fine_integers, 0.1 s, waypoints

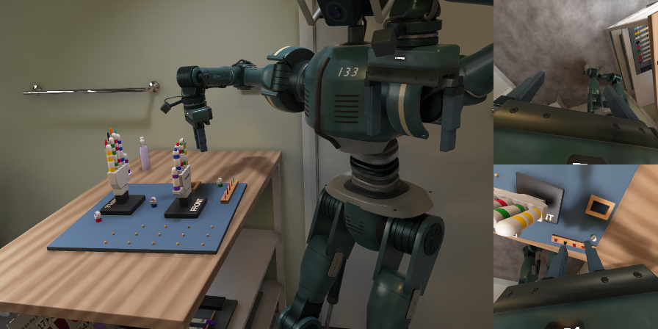R 247 -410 173, -6 2 -100, -25 -97 0, 32. L 352 386 373, 0 0 -100, 0 -100 0, 110. Base. Camera 891 771 552, -53 -78 -32, -81 58 -7
24729,-40963,17303,-31036,4020,997,3172,35241,38586,37276,31407,18,3,11000,0,0,0

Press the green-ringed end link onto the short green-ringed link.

19443,-43456,9775,-27861,14326,265,3172,35233,38578,37201,31418,16,12,11000,-14,3,-1
